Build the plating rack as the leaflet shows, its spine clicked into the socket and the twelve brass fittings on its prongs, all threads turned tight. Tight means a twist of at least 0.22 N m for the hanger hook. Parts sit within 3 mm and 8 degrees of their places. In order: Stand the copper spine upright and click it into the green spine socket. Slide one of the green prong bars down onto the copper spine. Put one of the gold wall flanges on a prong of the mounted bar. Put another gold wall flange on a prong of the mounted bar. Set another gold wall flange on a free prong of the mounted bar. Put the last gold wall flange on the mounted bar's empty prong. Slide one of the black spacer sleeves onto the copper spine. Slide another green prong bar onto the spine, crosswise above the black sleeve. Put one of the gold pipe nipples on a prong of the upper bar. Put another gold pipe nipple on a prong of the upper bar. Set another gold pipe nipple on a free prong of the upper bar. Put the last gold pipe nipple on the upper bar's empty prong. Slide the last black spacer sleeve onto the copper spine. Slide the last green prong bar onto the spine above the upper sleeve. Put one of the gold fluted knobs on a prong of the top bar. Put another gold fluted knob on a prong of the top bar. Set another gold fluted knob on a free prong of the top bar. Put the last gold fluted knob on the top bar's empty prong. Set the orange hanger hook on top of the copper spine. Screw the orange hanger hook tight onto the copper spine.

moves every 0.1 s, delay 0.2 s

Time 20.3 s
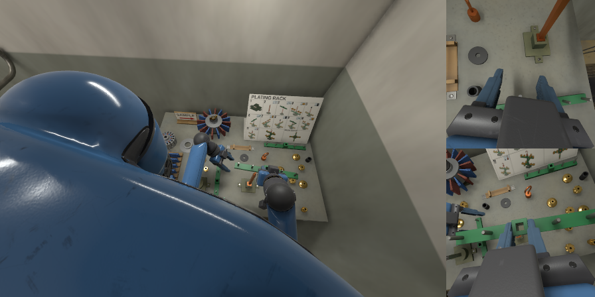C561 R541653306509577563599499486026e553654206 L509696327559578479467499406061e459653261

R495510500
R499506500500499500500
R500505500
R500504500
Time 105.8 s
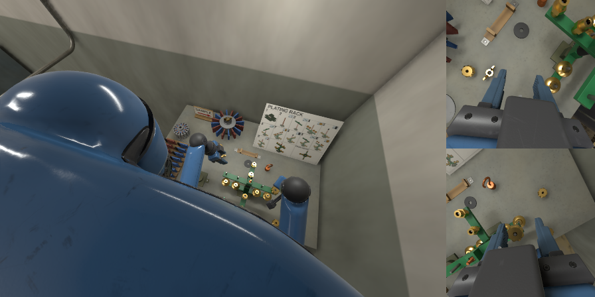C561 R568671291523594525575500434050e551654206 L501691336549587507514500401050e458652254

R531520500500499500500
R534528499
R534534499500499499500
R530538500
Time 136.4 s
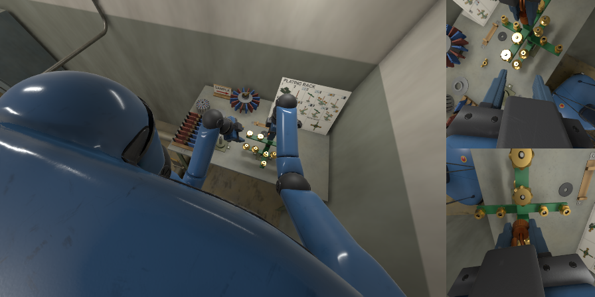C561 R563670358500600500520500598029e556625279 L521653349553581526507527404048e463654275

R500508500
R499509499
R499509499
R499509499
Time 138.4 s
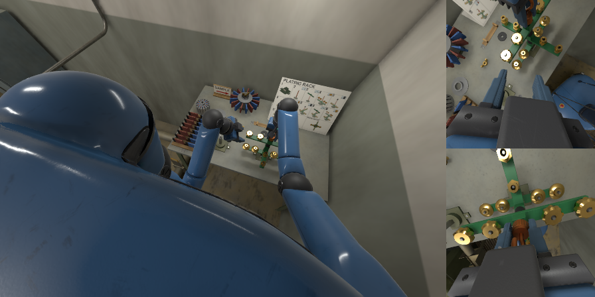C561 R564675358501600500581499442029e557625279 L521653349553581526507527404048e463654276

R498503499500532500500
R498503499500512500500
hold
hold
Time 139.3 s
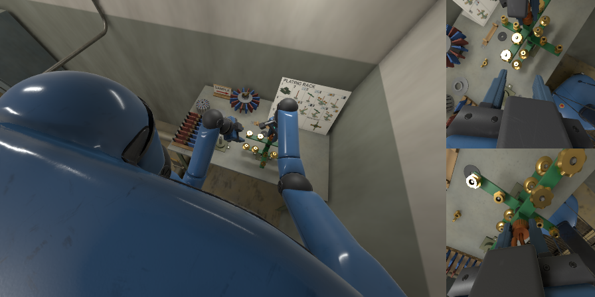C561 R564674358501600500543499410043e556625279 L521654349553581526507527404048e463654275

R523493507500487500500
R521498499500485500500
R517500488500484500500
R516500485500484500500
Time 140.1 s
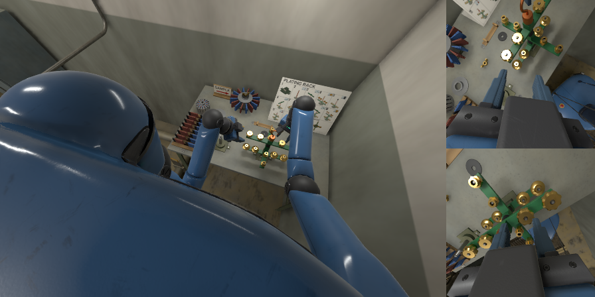C561 R577669354501600500573500432042e563626277 L521654349553581526507527404048e463654275

R486500480499484500500
R486499494499484500500
R485500509500484500500
R482500513500484500500
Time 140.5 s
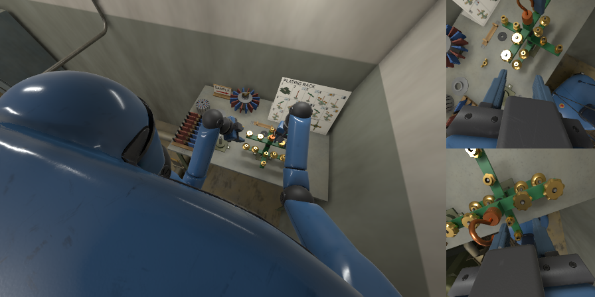C561 R570669347501600500589499455042e559632271 L521653349553581526507527404048e463654276

R481500512500484500500
R492500518500484500500
R504499526500484500500
R506498532500485500500
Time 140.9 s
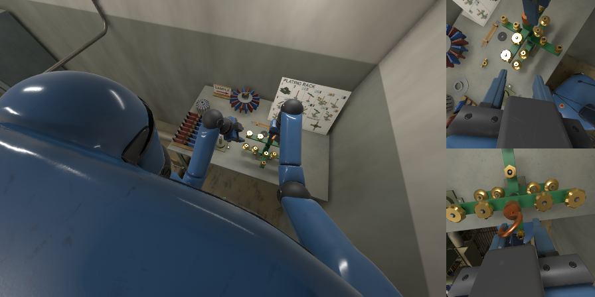C561 R564670353501600500598499478043e557628275 L521654349553581526507527404048e463654275

R504499531500485500500
R509500519500484500500
R517500507501484500500
R521499505501485500500
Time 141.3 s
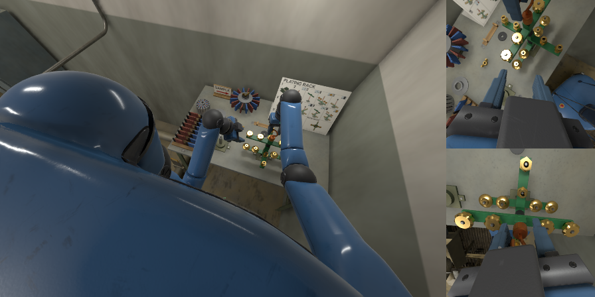C561 R567670364501600499600499502043e558617285 L521654349553581526507527404048e463654275

R521499505500485500500
R515499494500484500500
R508500481500484500500
R508501475500484500500
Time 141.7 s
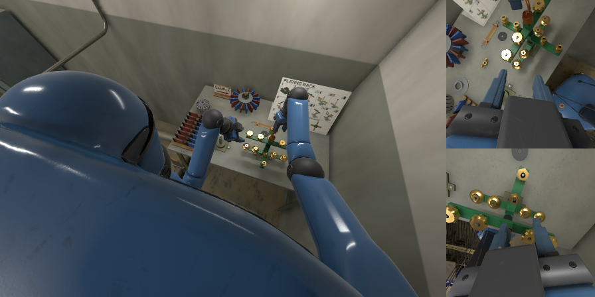C561 R574669366501600500597499522042e562613288 L521653349553581526507527404048e463654276

R509501476500484500500
R497500484500484500500
R484499492500484500500
R479500492499484500500
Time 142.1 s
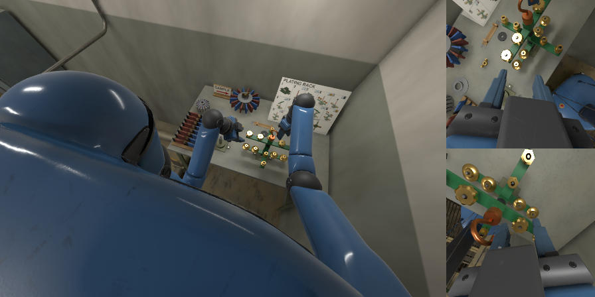C561 R577669357501600500588499548042e562624279 L521653349553581526507527404048e463654276

R479500492499484500500
R480500504500484500500
R480499518500484500500
R477499522500485500500
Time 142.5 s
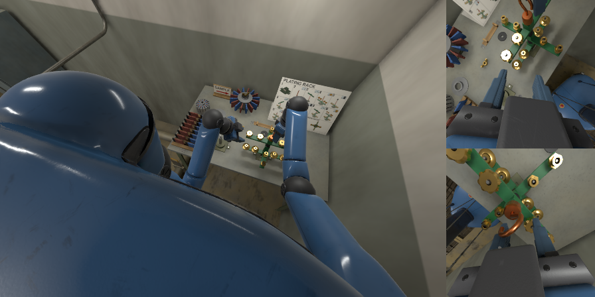C562 R569670354501600500575500566042e560627276 L521654349553581526507527404048e463654275

R476500521500485500500
R489500518500484500500
R504499518500484500500
R508499521501485500500
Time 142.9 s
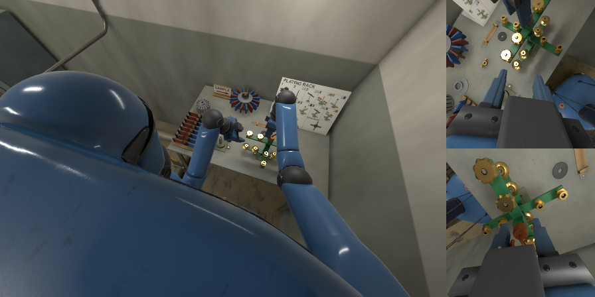C561 R560670364501600499555500584043e555618284 L521654349553581526507527404048e463654275

R507499520501485500500
R512499507500484500500
R520500495500484500500
R525500492500484500500
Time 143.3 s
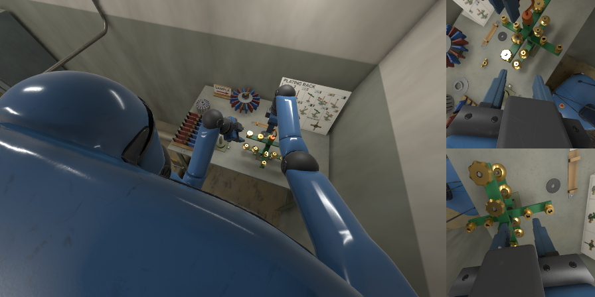C561 R563669371501600500533500594042e557608291 L521654349553581526507527404048e463654275

R525500494500484500500
R512499489500484501500
R498500482500484500500
R494501478500484500500
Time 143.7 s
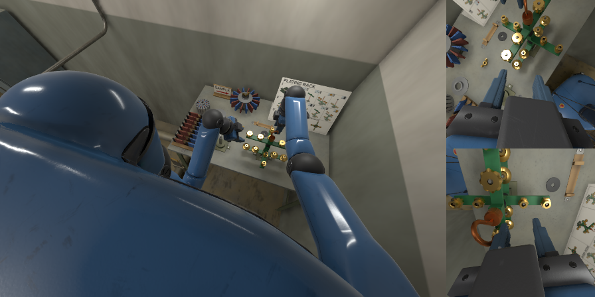C561 R572669369501600500512500599042e561610290 L521653349553581526507527404048e463654275

R495500478500484500500
R486500485500484500500
R473500493499484500500
R467500494499484500500
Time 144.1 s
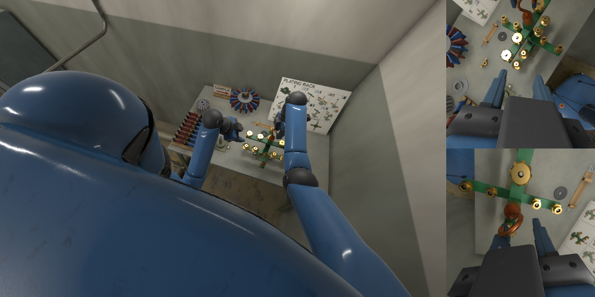C562 R570669360500600500488500599042e560621282 L521654349553581526507527404048e463654275

R469500492500485500500
R479500501500485500500
R487500513500484500500
R487499518500484500500
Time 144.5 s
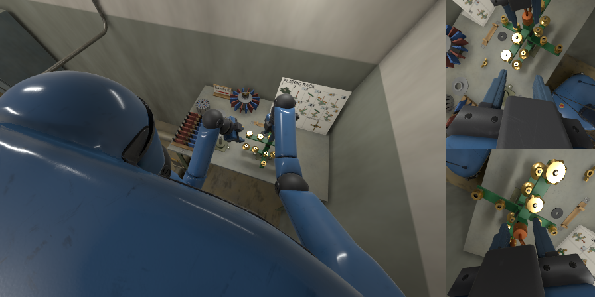C561 R557670357501600500465500594043e554625279 L521654349553581526507527404048e463654275

R487499517500484500500
R500500514500484500500
R515500513500485500500
R520499516500485500500
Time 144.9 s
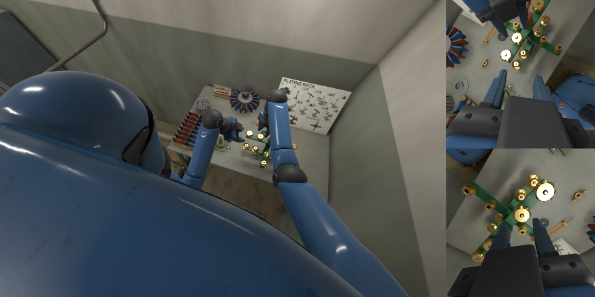C561 R553670365501600500440501580042e552618285 L521654349553581526507527404048e463654275

R519499517500484500500
R515500503500484500500
R513500487500484500500
R515500482500484500500
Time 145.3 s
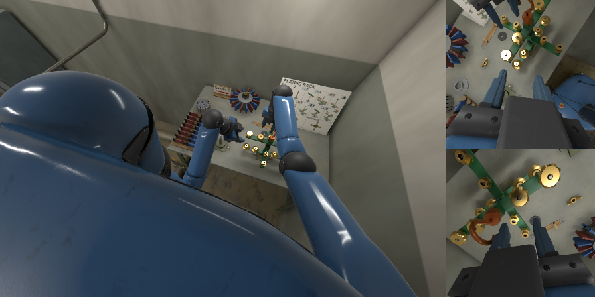C561 R560669370501600500423501564042e555610290 L521654349553581526507527404048e463654275

R515500483500484500500
R503500480500485500500
R490501477500486500500
R492505482500491500500
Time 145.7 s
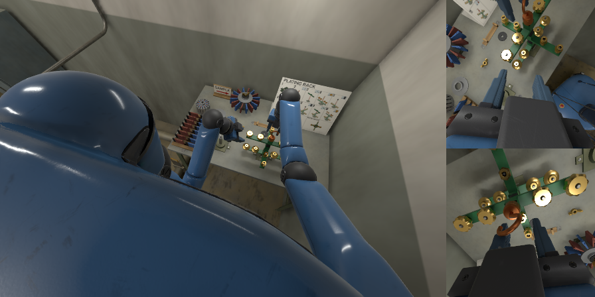C561 R565669363501600500410501543043e557619283 L521653349553581526507527404048e463654275

R502510490
R504514497
R502517499
R501511500
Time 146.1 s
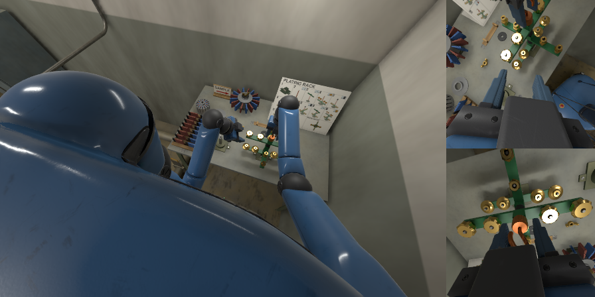C561 R564673358501600500407501536042e557625279 L521653349553581526507527404048e463654276

hold
R500499500500500500500
hold
R499499500500500500477
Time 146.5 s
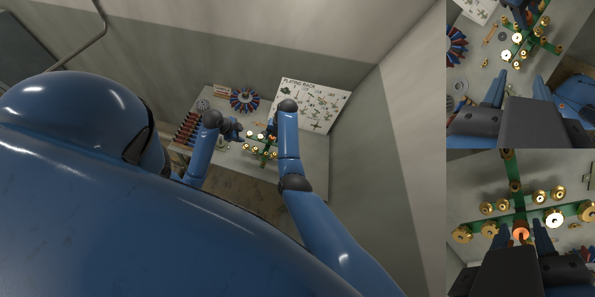C561 R564676358501600500407501536042e557625278 L521654349553581526507527404048e463654275

hold
R500500500
hold
hold
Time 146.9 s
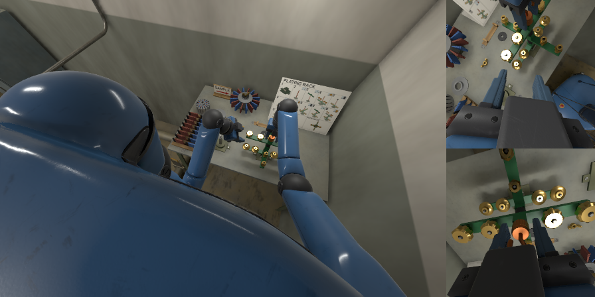C561 R564676358501600500407501536042e557625279 L521653349553581526507527404048e463654275

hold
R499500500500503500500
R499500500500520500500
R500500500500537500500
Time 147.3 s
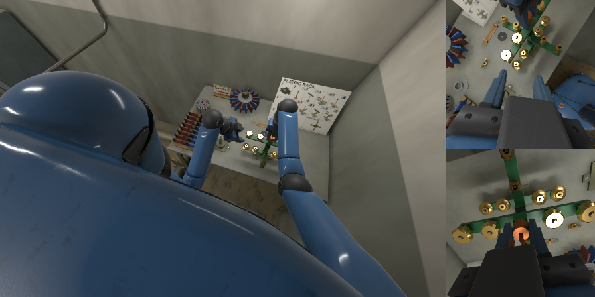C561 R564676358501600500407501538029e557625279 L521654349553581526507527404048e463654275

R500500500500545500500
R500500500500547500500
R500500500501547500500
R500500500501547500500
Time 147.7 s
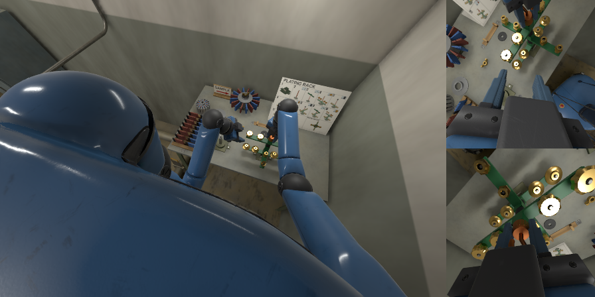C561 R564676358500600500447501585029e557625279 L521654349553581526507527404048e463654275

R500499500500548500500
R500499499500547500500
R500499499501547499500
R500499499501547499500
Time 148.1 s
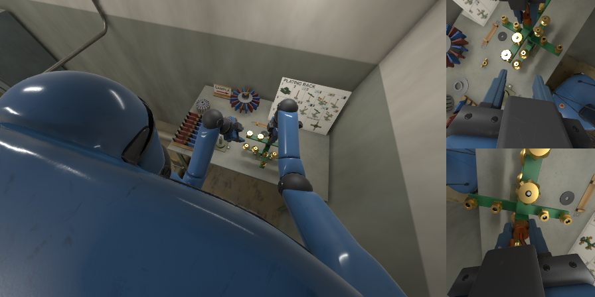C561 R564676358500600500515500599029e557625278 L521654349553581526507527404048e463654275

R500499499500548499500
R500499499500545500500
R500499498501528500500
hold
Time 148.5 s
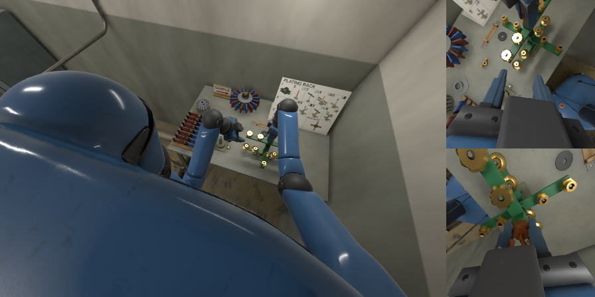C562 R564676358500600500575500566029e557625278 L521654349553581526507527404048e463654275

R499499499499503500500
hold
hold
R500499498500508500500
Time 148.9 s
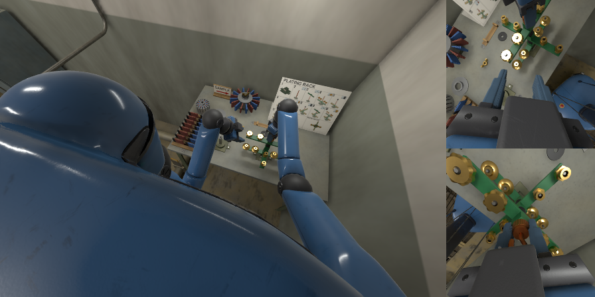C561 R564676358501600500580499560030e557625278 L521654349553581526507527404048e463654275

R500499498500514500500
R500499499499511500500
R499499499500506500500
hold
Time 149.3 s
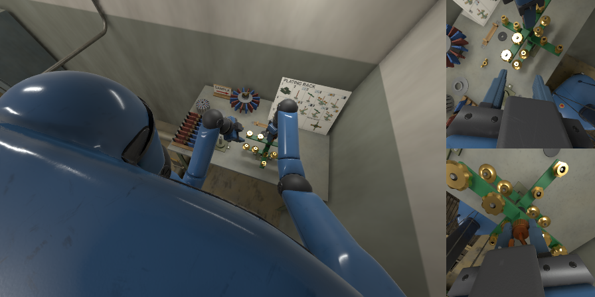C562 R564676358501600500585499552030e557625278 L521654349553581526507527404048e463654275

hold
R499499498500503500527
hold
hold
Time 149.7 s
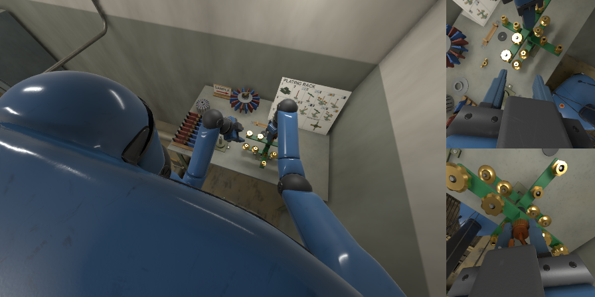C562 R564676358501600500586499551030e556625278 L521654349553581526507527404048e463654275

hold
R500499499
hold
R501499501
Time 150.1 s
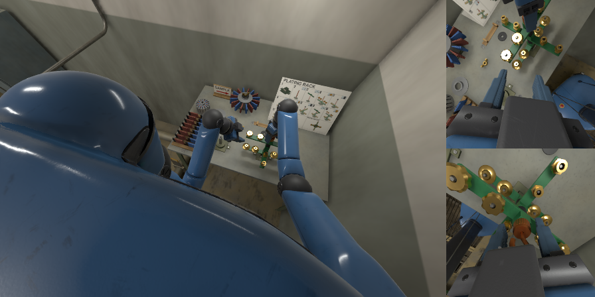C561 R564676358501600500587499549057e557626278 L521653349553581526507527404048e463654276

R501494501
R501487499
R506482494
R512481487501500500500
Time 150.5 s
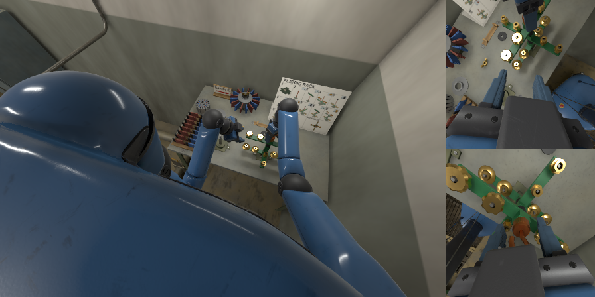C561 R564674358501600500587499549057e557625278 L521654349553581526507527404048e463654275

R518487481502500499500
R524496475502500499500
R528505468503500499500
R529511462504500499500
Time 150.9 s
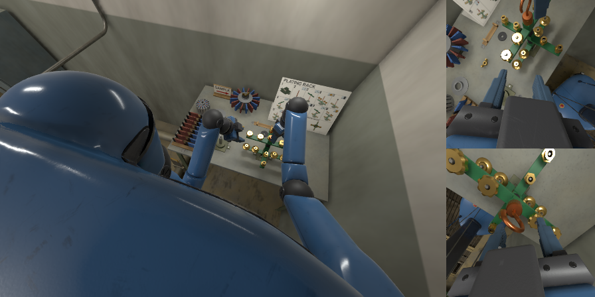C561 R572668350502600503587497549057e560631272 L521654349553581526507527404048e463654275

R523513456504500499500
R514513452504500499500
R505514450504500498500
R499514450504500498500
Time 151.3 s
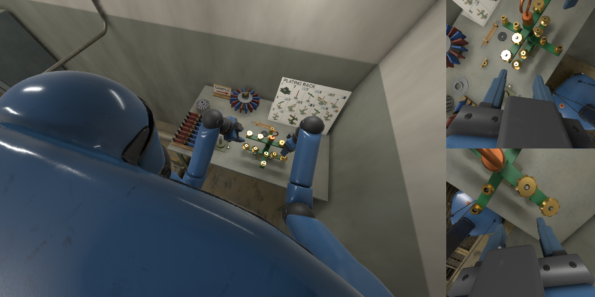C561 R581672334503600509587493548057e562640259 L521654349553581526507526404048e463654275

R495512454503500499500
R493510460503500499500
R494508471
R497505482
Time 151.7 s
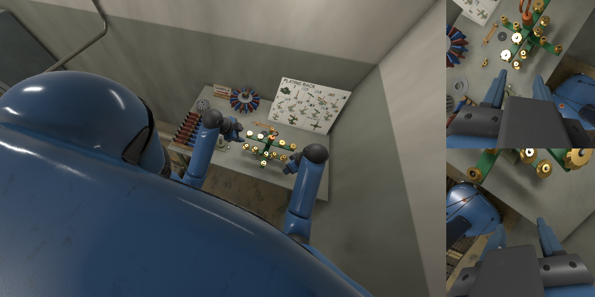C561 R581678311505599516587488548057e557652232 L521653349553581526507527404048e463654276

R499502492500500500500
hold
hold
hold
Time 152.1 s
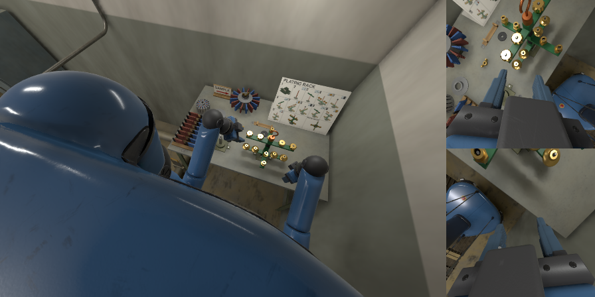C561 R580680306505598517587487548057e555653226 L521653349553581526507527404048e463654275

R499500500
hold
hold
hold
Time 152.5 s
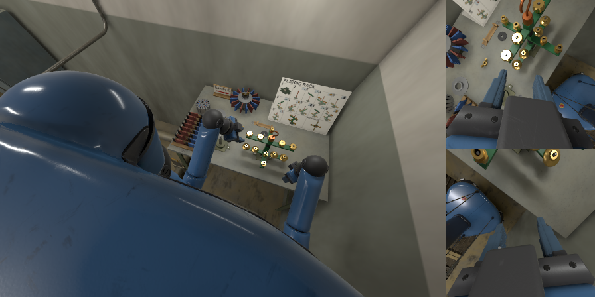C561 R579680306505598516587487548057e555653226 L521653349553581526507527404048e463654275

hold
hold
hold
hold
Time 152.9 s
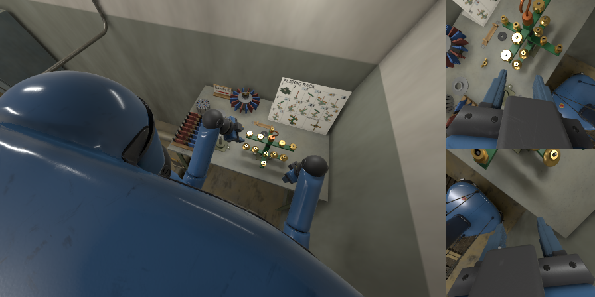C561 R579680306505599516587487548057e555653226 L521654349553581526507527404048e463654275

hold
hold
hold
hold
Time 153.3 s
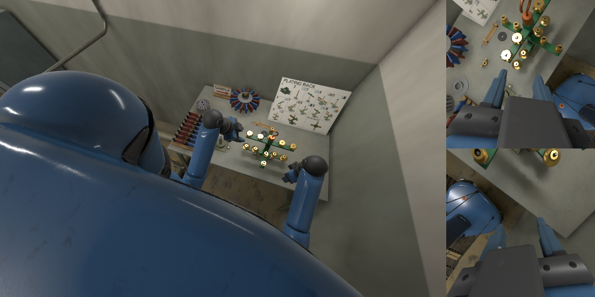C561 R579680306505599516587487548057e555653226 L521654349553581526507527404048e463654275

done
